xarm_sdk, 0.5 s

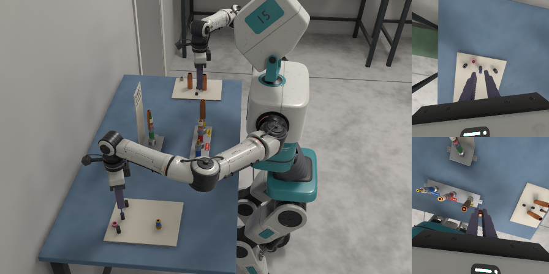R 371 -146 1069, 0 -1 -100, 25 -97 0, 11. L 532 447 938, 0 0 -100, 41 -91 0, 24. Base. Camera 78 1370 2008, 13 -77 -62, -98 -18 1
right.set_servo_cartesian([370.7, -145.5, 1068.8, 179.7, 0.2, 14.2])
right.set_gripper_position(72)
left.set_servo_cartesian([532.0, 446.6, 938.2, -179.9, -0.1, 24.2])
left.set_gripper_position(159)
base.move(0.0, 0.0, 0.0)

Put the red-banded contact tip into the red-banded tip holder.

right.set_servo_cartesian([345.6, -29.8, 1081.7, 179.9, -0.1, 22.5])
right.set_gripper_position(0)
left.set_servo_cartesian([532.1, 446.8, 938.3, -179.9, -0.1, 24.2])
base.move(0.2, 0.0, 0.0)
